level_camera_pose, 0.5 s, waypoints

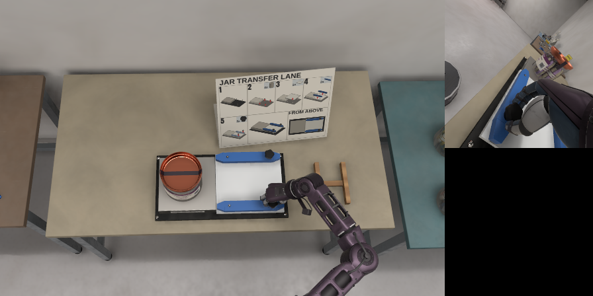R 212 1526 417, -1 100 0, -100 -1 1, 30, tips 12 15 105, 21 57 106, 5 57 106, -8 34 55, -18 33 50. Base. Camera 1608, 2 93 38, 100 -3 0
R553882354499600500400499501030t500500500i500500500m500500500r500500500l500500500 B500500500

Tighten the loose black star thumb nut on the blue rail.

R553882354499600500404499528011t504541484i497481492m499481491r500500497l501501497
